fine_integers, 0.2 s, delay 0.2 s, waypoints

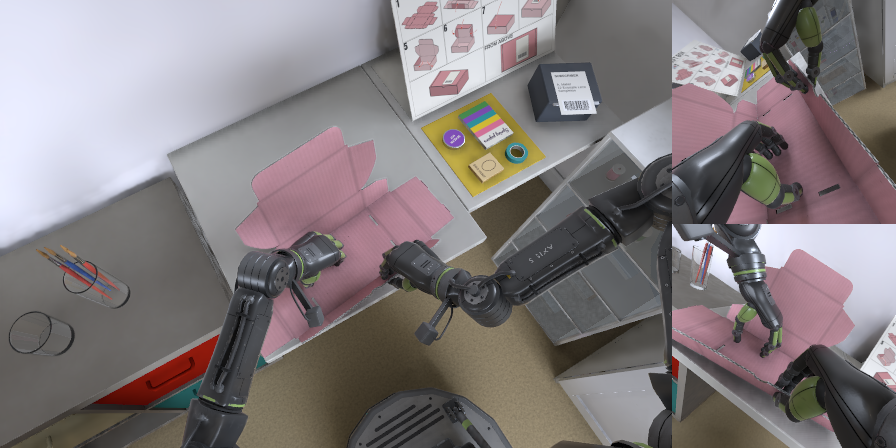R 457 -76 51, 22 21 -95, 95 15 26, 0, tips 15 36 123, 20 49 124, 4 50 125, -13 49 123, -27 49 110. L 538 28 20, 4 2 -100, -21 98 1, 52, tips 17 -14 125, 21 -82 126, 4 -79 125, -12 -80 121, -28 -82 109. Base. Camera 286 116 903, 34 -17 -92, -49 -87 -2
45701,-7557,5134,19628,23572,4808,0,1529,3563,12327,2034,4941,12433,355,4973,12526,-1275,4925,12306,-2721,4918,10953,53753,2819,1978,-3307,30864,197,5184,1680,-1363,12467,2109,-8187,12585,413,-7908,12500,-1227,-8015,12127,-2775,-8183,10902,0,0,0

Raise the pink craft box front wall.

42399,-7255,5170,19551,23675,4804,0,1714,4901,11836,1972,4339,12122,399,4426,12303,-1259,4551,12081,-2703,4897,10948,51052,2364,2702,-3412,30879,216,5044,1477,-1468,12467,2105,-8034,12584,345,-7907,12493,-1224,-8019,12123,-2796,-8150,10917,48,-20,-4
